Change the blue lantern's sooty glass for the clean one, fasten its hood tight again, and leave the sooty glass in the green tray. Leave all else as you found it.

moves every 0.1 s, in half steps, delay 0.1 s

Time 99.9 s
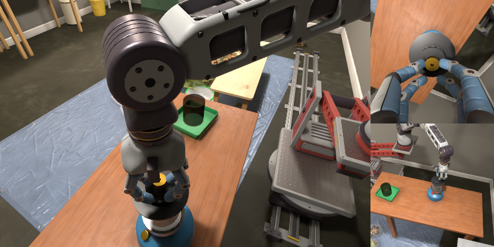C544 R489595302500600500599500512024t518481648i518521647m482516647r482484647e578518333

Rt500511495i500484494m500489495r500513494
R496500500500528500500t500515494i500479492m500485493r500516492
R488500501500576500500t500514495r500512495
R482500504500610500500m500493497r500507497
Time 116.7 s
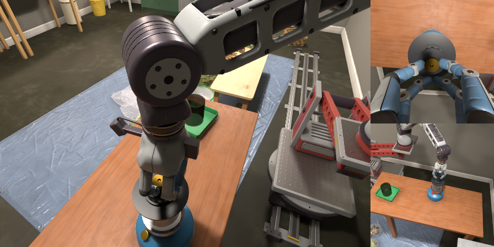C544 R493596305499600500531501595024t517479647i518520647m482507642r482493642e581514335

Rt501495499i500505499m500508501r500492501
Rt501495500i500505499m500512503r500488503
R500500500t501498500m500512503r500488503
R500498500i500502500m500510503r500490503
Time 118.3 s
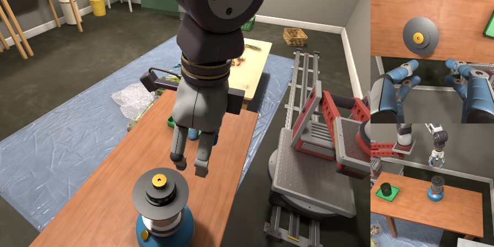C544 R507578310499600499531501595050t518467647i518533646m482533646r482467647e596499340

R500500500
hold
hold
hold
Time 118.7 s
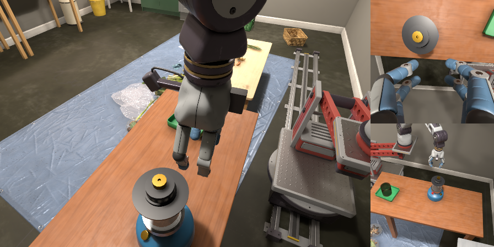C544 R507578310500600500531501595050t518467647i518533646m482533646r482467647e596499340

hold
hold
hold
hold
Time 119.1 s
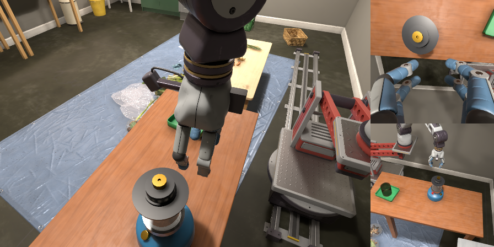C544 R507578310500600500531501595050t518467647i518533646m482533646r482467647e596499340

done
